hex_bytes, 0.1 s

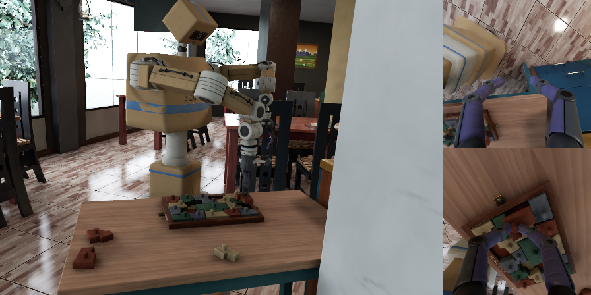R 115 458 1217, 0 100 0, -23 0 -97, 8, tips 0 -16 146, 0 8 146. L 221 382 1639, 1 100 0, 98 -1 19, 45, tips 0 31 146, 0 -30 146. Base. Camera 1261, 1 23 97, 100 -5 0

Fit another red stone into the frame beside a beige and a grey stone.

80F7EF81C800800800FFF800800800800800800800800800800800800A43800800800800800800800800800
